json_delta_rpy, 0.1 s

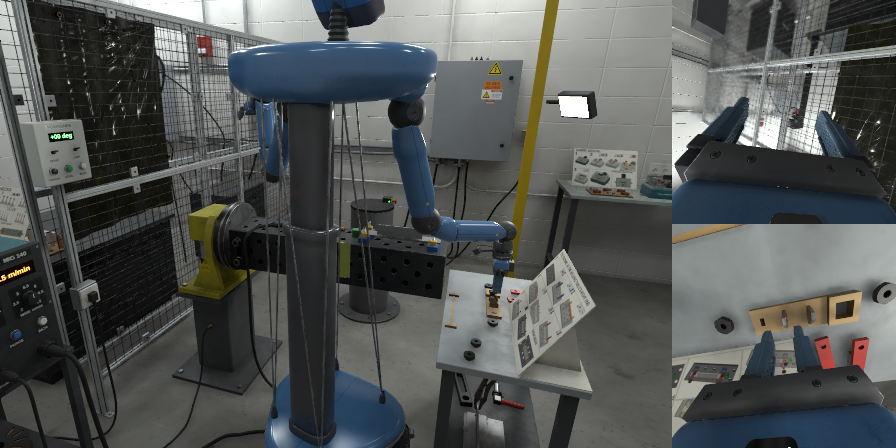R 370 -500 95, 0 0 -100, 97 24 0, 28. L 346 677 670, 46 78 -42, -86 50 0, 94. Base. Camera -1107 -709 791, 81 50 -31, 53 -85 1

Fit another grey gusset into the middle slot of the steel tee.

{"right": {"position": {"x": 1.2, "y": 0.2, "z": -6.8}}}
